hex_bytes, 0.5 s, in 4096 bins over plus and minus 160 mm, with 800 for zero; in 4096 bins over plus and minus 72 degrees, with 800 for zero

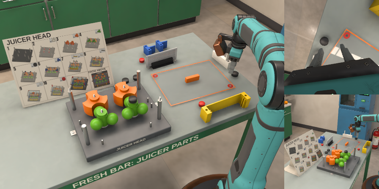R 419 819 1061, -1 100 -1, -44 -1 -90, 55. Base. Camera 884, -1 68 73, 100 1 0

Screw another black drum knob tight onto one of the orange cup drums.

89C73A8A48037FF7B180E800800800
